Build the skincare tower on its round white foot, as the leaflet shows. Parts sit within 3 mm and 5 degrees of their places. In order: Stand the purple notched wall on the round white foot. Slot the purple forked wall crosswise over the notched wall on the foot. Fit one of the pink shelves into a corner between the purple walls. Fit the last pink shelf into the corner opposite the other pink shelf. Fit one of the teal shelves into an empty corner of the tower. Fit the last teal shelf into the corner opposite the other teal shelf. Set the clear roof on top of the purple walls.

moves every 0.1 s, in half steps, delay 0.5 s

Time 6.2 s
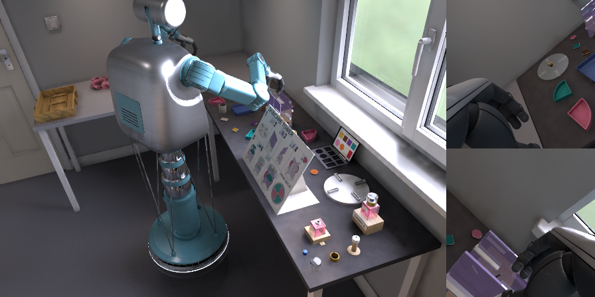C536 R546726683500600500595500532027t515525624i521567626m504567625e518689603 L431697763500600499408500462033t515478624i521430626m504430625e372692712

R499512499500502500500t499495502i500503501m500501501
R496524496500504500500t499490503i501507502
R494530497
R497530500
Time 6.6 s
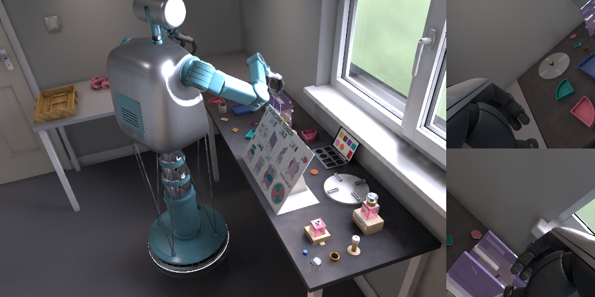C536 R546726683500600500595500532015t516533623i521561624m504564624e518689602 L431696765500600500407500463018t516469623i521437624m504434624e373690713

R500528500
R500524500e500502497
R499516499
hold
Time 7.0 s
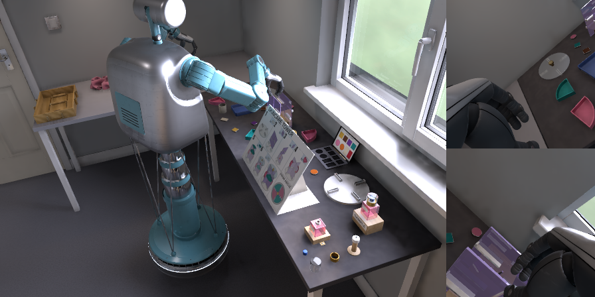C536 R546729682500600500595500530018t515531624i521563625m504564625e517690602 L431696765500600500407500463029t515475624i521431625m504431625e372690713

hold
Rt500502500i500498500m500498500
Rt500504500i500495500m500496500
Rm500496500
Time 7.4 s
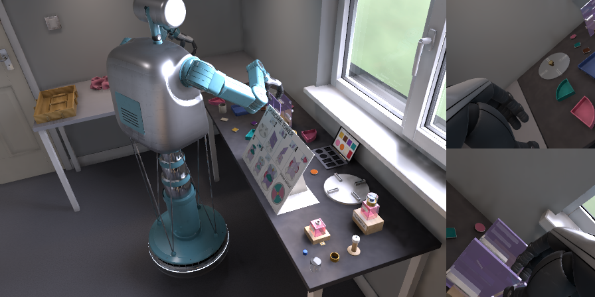C536 R546735682500600500595500530019t515530624i521564625m504564625e516691602 L431697765500600500407500463029t515475624i521431625m504431625e372690713

Rt500503500i500495500m500496500
Rt500503500i500495500m500496500
Ri500495500m500496500
Rt500503500i500495500m500495500
Rt500503500i500495500m500495500
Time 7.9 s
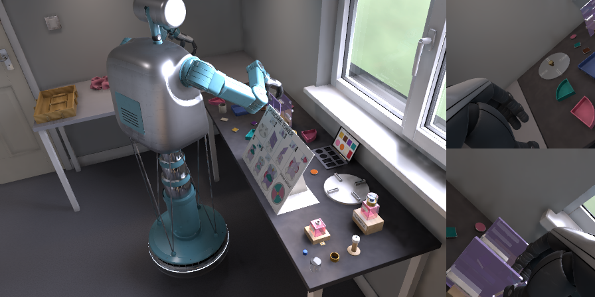C536 R546735682500600500595500530015t515532624i521561625m504562625e516692601 L431696765500600500407500463029t515475624i521431625m504431625e372690713

Rt500503500i500496500m500495500
Rt500501500m500496500
Rt500503499i499497498m500500499
Rt501508497i499494497m500499498
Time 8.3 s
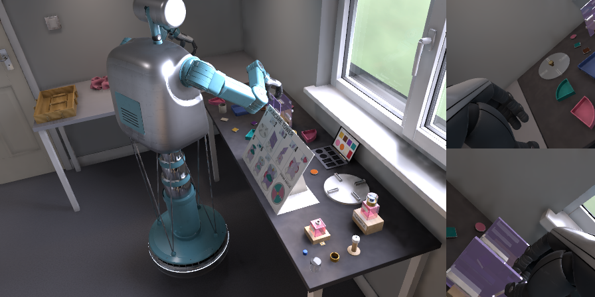C536 R546735682500600500595500530006t515535624i521555626m504557625e516692601 L431696765500600500407500463029t515475624i521431625m504431625e372690713

R501498501t501513495i499493496m500499498
R501484501t501511496i499493497m500498499
R500470500i499492497m500497499
R500462500
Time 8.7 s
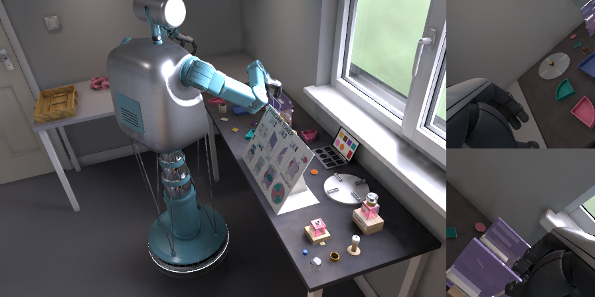C536 R546735682500600500595500530002t515536624i522552626m504552626e516691601 L431696765500600500407500463029t515475624i521431625m504431625e372690713

R500460500
R500448500
R500436500
R500420500
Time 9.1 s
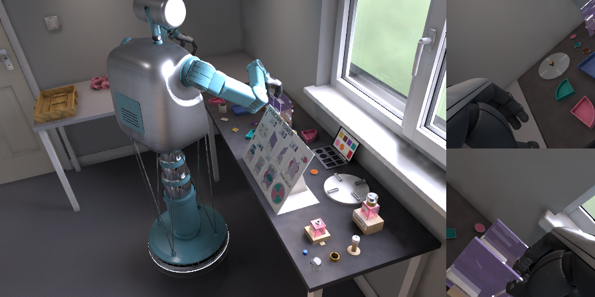C536 R546733682500600500595500530000t515538623i521552625m504553625e516691602 L431697765500600500407500463029t515475624i521431625m504431625e372690713

R500412500
R500408500
R500408500e518456519
R500408500e518452519
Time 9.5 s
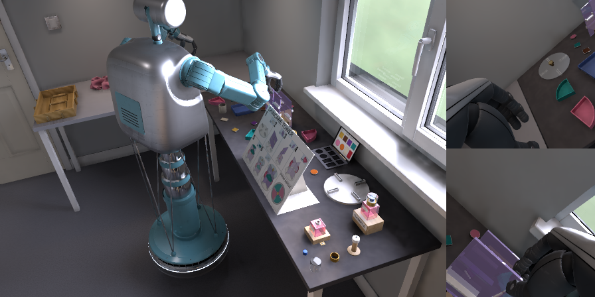C536 R546723682500600500595500530000t515538623i521552625m504553625e518689602 L431697765500600500407500463029t515475624i521431625m504431625e372690713

R500414500
R499432501
R500452500
R500474500
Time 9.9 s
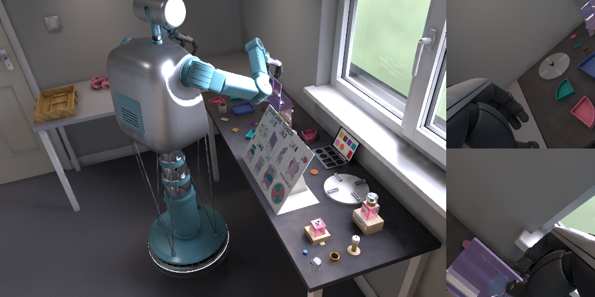C536 R546704682500600500595500530000t515538623i521552625m504553625e521683605 L431697765500600500407500463029t515475624i521431625m504431625e372690713

R500490500
hold
hold
B501497497
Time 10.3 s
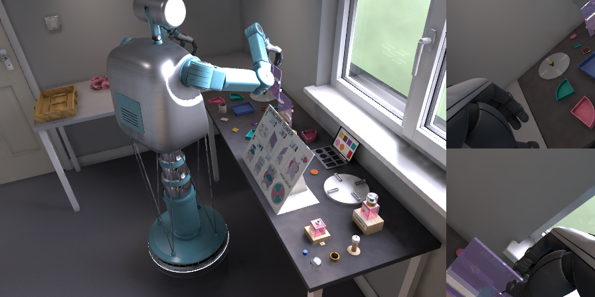C536 R546688682500600500595500530000t515538623i521552625m504553625e523674609 L431697765500600500407500463029t515475624i521431625m504431625e372690713

B502490486
B505480472
B507470458
B509462446
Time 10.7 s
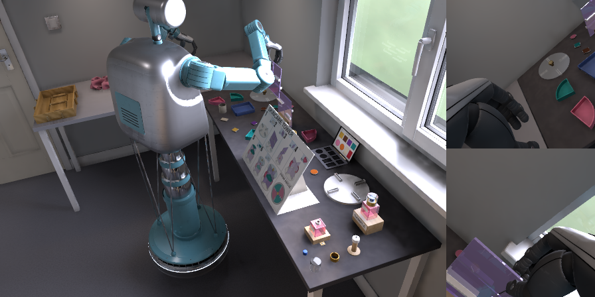C536 R546686682500600500595500530000t515538623i521552625m504553625e524672610 L431697765500600500407500463029t515475624i521431625m504431625e372690713

B510455437
B510451431
B510450429
B510451430
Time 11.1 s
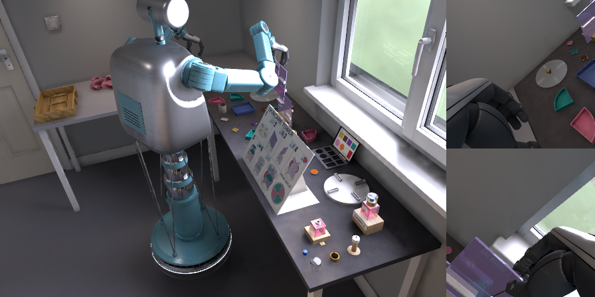C536 R555686672500600500597500524000t515538623i521552625m504553625e528672603 L445697761501600500405501468029t515475624i521431625m504431625e381690713

B510454435
B509459443
B507467453
B505476465
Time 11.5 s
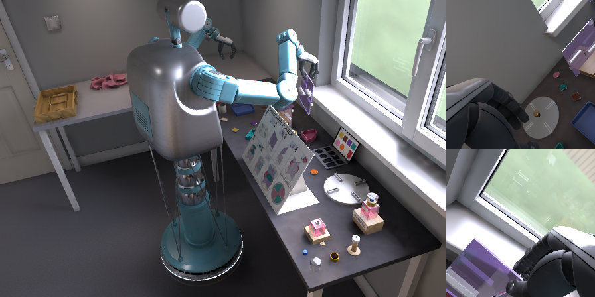C536 R584686630500600500600500505000t515538623i521552625m504553625e542672571 L493697739500600500401500488029t515475624i521431625m504431625e418690706

B503486479
hold
hold
hold
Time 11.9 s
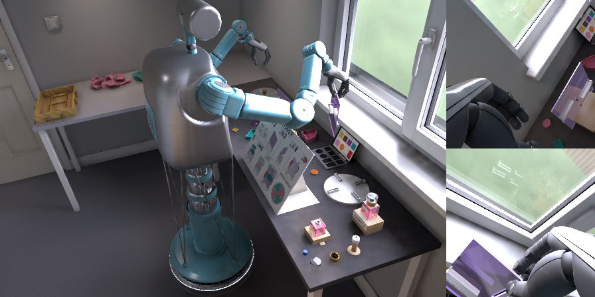C536 R603686586500600500599500486000t515538623i521552625m504553625e551672534 L535696710500600500400500507029t515475624i521431625m504431625e457690691

hold
hold
hold
hold
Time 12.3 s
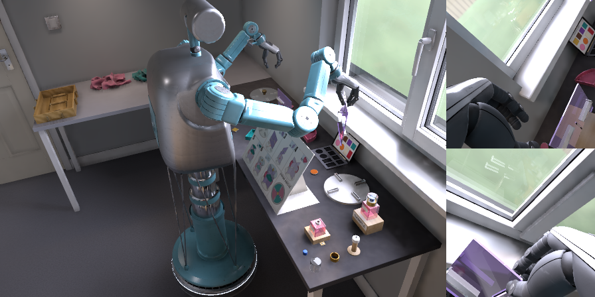C536 R606686573500600500598500480000t515538623i521552625m504553625e551672520 L545696701500600500401500512029t515475624i521431625m504431625e469690684

hold
hold
R502514488500494500500t500510497
R502532473500488500500
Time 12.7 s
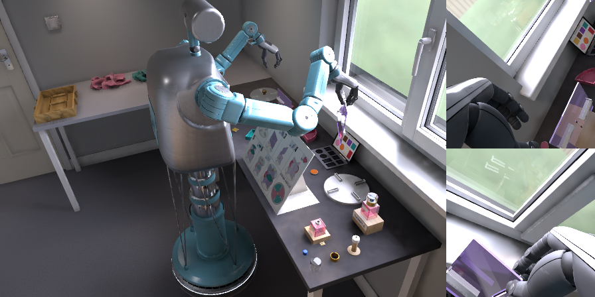C536 R606686574500600500598500480000t515538623i521552625m504553625e551672521 L544696701500600500401500512029t515475624i521431625m504431625e469690684

R506552456500482500500
R508566444502478501500
R508574437502474501500
R509578434502472501500
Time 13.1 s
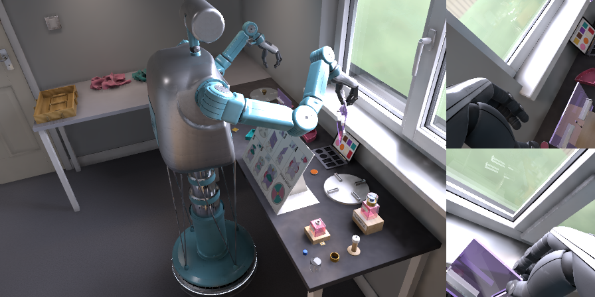C536 R606686574500600500598500481000t515538623i521552625m504553625e551672521 L544697701500600500401500512029t515475624i521431625m504431625e469690684

R510580432502470501500
R509580434502472501500
R508574437502474501500
R508566444502476501500e469506441
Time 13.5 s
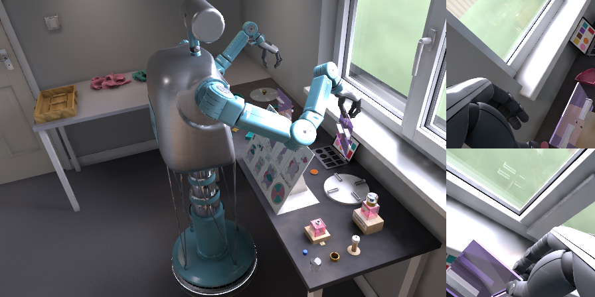C536 R607698564500600501600500495000t515538624i521552625m504553625e548679510 L545697701500600500401500512029t515475624i521431625m504431625e469690684

R506550456501482498500e478500457
R503534472501488498500
R502518486
hold
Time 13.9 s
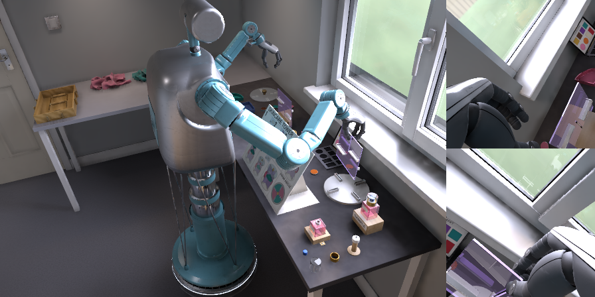C536 R609716550499600502599501516000t515537624i521552625m504553625e540686492 L544696701500600500401500512029t515475624i521431625m504431625e469690684

hold
hold
hold
hold
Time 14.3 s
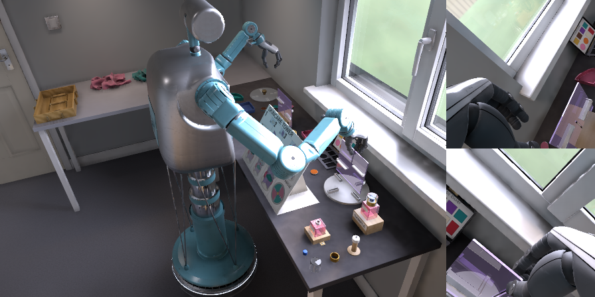C536 R610725541500600502596500528000t515537624i521551625m504553625e535686483 L544696701500600500401500512029t515475624i521431625m504431625e469690684

R499498502
hold
hold
hold
